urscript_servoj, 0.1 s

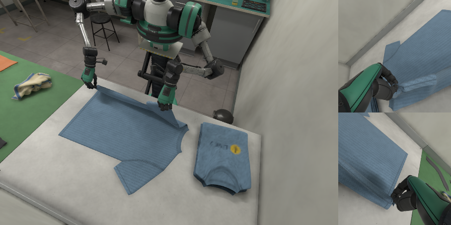R joints 79 72 -99 117 -129 56 -121, 439 -264 75, -18 0 -98, 98 -1 -18, 0, tips 12 51 119, 18 54 125, 3 57 125, -12 51 122, -28 53 109. L joints 35 47 -25 115 44 -94 35, 479 238 186, -17 0 -98, -98 0 17, 0, tips 12 -44 121, 17 -57 125, 4 -57 124, -12 -52 122, -28 -54 110. Torso joints 308. Base. Camera 977 418 856, -56 -16 -81, -37 92 7
servoj([1.3783, 1.2505, -1.7270, 2.0386, -2.2474, 0.9762, -2.1141]) # right
rq_move(255) # right
set_thumb([0.012, 0.051, 0.119]) # right
set_index([0.018, 0.054, 0.125]) # right
set_middle([0.003, 0.057, 0.125]) # right
set_ring([-0.012, 0.051, 0.122]) # right
set_little([-0.028, 0.053, 0.109]) # right
servoj([0.6158, 0.8121, -0.4381, 2.0074, 0.7642, -1.6487, 0.6107]) # left
rq_move(255) # left
set_thumb([0.012, -0.044, 0.121]) # left
set_index([0.017, -0.057, 0.125]) # left
set_middle([0.004, -0.057, 0.124]) # left
set_ring([-0.012, -0.052, 0.122]) # left
set_little([-0.028, -0.054, 0.110]) # left
set_torso([0.308])
set_base([0.000, 0.000, 0.0000])

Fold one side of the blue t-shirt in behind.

servoj([1.3703, 1.2851, -1.7287, 2.0872, -2.2668, 0.9832, -2.0972]) # right
set_thumb([0.019, 0.070, 0.108]) # right
set_index([0.020, 0.036, 0.117]) # right
set_middle([0.005, 0.047, 0.120]) # right
servoj([0.5842, 0.8346, -0.4188, 2.0538, 0.7766, -1.6572, 0.6290]) # left
rq_move(254) # left
set_thumb([0.020, -0.070, 0.107]) # left
set_index([0.019, -0.038, 0.117]) # left
set_middle([0.005, -0.050, 0.121]) # left
set_base([0.011, 0.000, 0.0000])
